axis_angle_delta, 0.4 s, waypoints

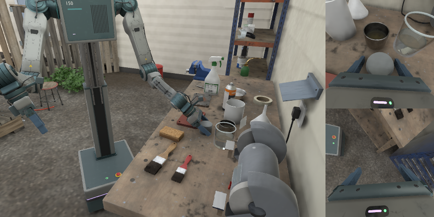R 699 -283 205, 22 36 -91, 94 17 29, 110. L 723 442 24, 47 60 -65, 79 -61 0, 87. Camera 1488 -153 633, -81 36 -47, 40 91 0

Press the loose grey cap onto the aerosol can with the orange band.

right position: 0.0 0.0 0.0; rotation: -0.01 -1.00 -0.02 0.1
left position: 0.0 0.0 0.1; rotation: -0.67 -0.06 -0.74 0.1; gripper: 5.5
